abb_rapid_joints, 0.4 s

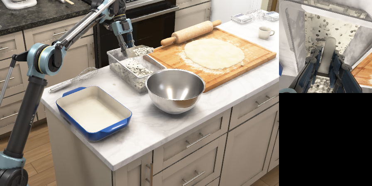R joints 20 39 80 -26 103 116, 967 -376 117, -37 -32 -87, 66 -75 0, 23. Camera -743 -671 1005, 83 12 -55, 14 -99 1
MoveAbsJ [20.2,39.1,80.3,-26.0,102.9,115.6], vmax, fine, tool0;
g_MoveTo 23.5;

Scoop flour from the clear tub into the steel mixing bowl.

MoveAbsJ [21.2,38.3,79.5,-24.8,102.1,114.9], vmax, fine, tool0;
g_MoveTo 0.0;
